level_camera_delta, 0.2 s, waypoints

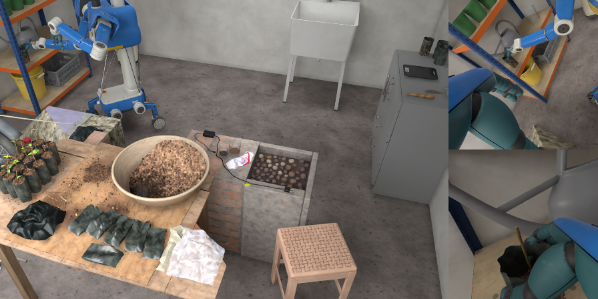R -1735 1506 3157, -76 49 -42, -52 -8 85, 53, tips 15 14 124, 21 85 126, 5 80 125. L -1146 1201 2603, 0 100 0, 64 0 -77, 96, tips 15 12 123, 21 -106 124, 4 -106 125. Base. Camera 2137, 0 63 77, 100 0 0

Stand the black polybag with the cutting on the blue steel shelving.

R500500500500500500502t500498500i500502500m500502500 B500500500
